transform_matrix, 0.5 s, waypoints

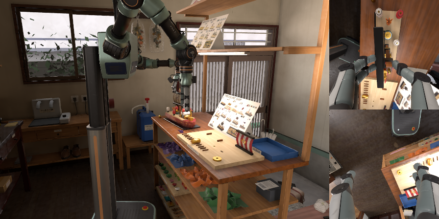R 411 -361 363, 0 0 -100, 0 100 0, 126, tips 0 -75 146, 12 74 147, -12 74 147. L 416 526 281, 0 0 -100, 89 45 0, 33, tips 0 26 145, 12 -25 146, -12 -24 147. Base. Camera 335 -1398 593, -2 97 -24, 100 2 -1
right matrix: -1.000 -0.001 -0.002 0.411 -0.001 1.000 0.000 -0.361 0.002 0.000 -1.000 0.363; gripper: 0.126; thumb: 0.000 -0.075 0.146; index: 0.012 0.074 0.147; middle: -0.012 0.074 0.147
left matrix: -0.454 0.891 0.000 0.416 0.891 0.454 -0.004 0.526 -0.004 -0.002 -1.000 0.281; gripper: 0.033; thumb: 0.000 0.026 0.145; index: 0.012 -0.025 0.146; middle: -0.012 -0.024 0.147
base: 0.000 0.000 0.000

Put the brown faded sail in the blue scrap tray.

right matrix: -1.000 -0.001 -0.003 0.411 -0.001 1.000 0.000 -0.361 0.003 0.000 -1.000 0.363
left matrix: -0.454 0.891 0.000 0.416 0.891 0.454 -0.004 0.526 -0.004 -0.002 -1.000 0.322; gripper: 0.019; thumb: 0.000 0.009 0.140; index: 0.012 -0.014 0.143; middle: -0.012 -0.011 0.143
